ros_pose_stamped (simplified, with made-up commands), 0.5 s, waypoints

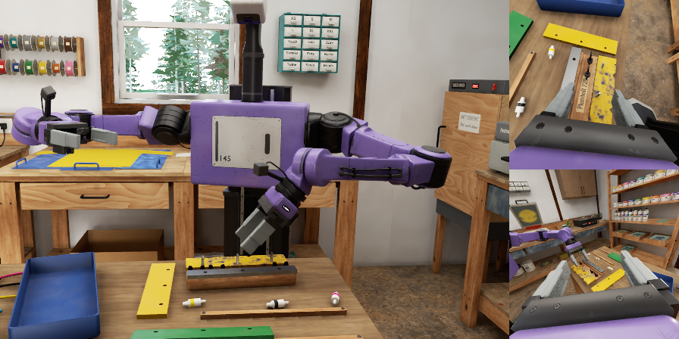R 481 -267 274, 32 95 -7, 95 -31 5, 94. L 489 74 77, 23 -63 -74, -94 -34 -1, 69. Camera 1383 243 413, -97 -17 -20, -17 98 2
right_pose: {position: {x: 0.4814, y: -0.2671, z: 0.2737}, orientation: {x: -0.583, y: -0.442, z: -0.563, w: 0.385}}
right_gripper: {position: 0.0940}
left_pose: {position: {x: 0.4889, y: 0.0736, z: 0.0774}, orientation: {x: 0.764, y: -0.536, z: 0.295, w: 0.204}}
left_gripper: {position: 0.0687}

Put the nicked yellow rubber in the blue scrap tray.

right_pose: {position: {x: 0.4816, y: -0.2669, z: 0.2737}, orientation: {x: -0.583, y: -0.442, z: -0.563, w: 0.385}}
left_pose: {position: {x: 0.4631, y: 0.0675, z: 0.0728}, orientation: {x: 0.763, y: -0.537, z: 0.295, w: 0.206}}
